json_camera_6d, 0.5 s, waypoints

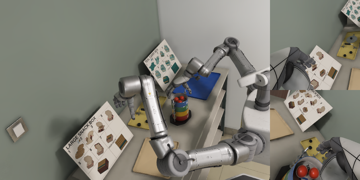R 295 35 1633, 16 81 57, -99 15 6, 104, tips 8 -18 129, 25 123 128, 7 124 129, -11 122 126. L -33 96 1189, 15 81 57, 51 43 -74, 104, tips 9 10 133, 25 -112 135, 6 -113 135, -11 -113 131. Base. Camera 1995, -15 -81 -56
{"right": {"position": [0.295, 0.035, 1.633], "rotation": [0.033, 0.568, -0.822, -0.987, 0.147, 0.062], "gripper": 0.104, "thumb": [0.008, -0.018, 0.129], "index": [0.025, 0.123, 0.128], "middle": [0.007, 0.124, 0.129], "ring": [-0.011, 0.122, 0.126]}, "left": {"position": [-0.033, 0.096, 1.189], "rotation": [0.844, -0.407, 0.348, 0.513, 0.426, -0.745], "gripper": 0.104, "thumb": [0.009, 0.010, 0.133], "index": [0.025, -0.112, 0.135], "middle": [0.006, -0.113, 0.135], "ring": [-0.011, -0.113, 0.131]}, "base": [0.000, 0.000, 0.000]}

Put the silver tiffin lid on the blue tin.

{"right": {"position": [0.288, -0.001, 1.609], "rotation": [0.032, 0.569, -0.822, -0.987, 0.147, 0.063], "gripper": 0.104, "thumb": [0.008, -0.019, 0.128], "index": [0.025, 0.122, 0.130], "middle": [0.007, 0.121, 0.130], "ring": [-0.011, 0.123, 0.125]}, "left": {"position": [-0.033, 0.095, 1.189], "rotation": [0.844, -0.407, 0.348, 0.513, 0.427, -0.745], "gripper": 0.104, "thumb": [0.009, 0.010, 0.133], "index": [0.025, -0.112, 0.135], "middle": [0.007, -0.113, 0.135], "ring": [-0.011, -0.113, 0.131]}, "base": [0.000, 0.000, 0.000]}
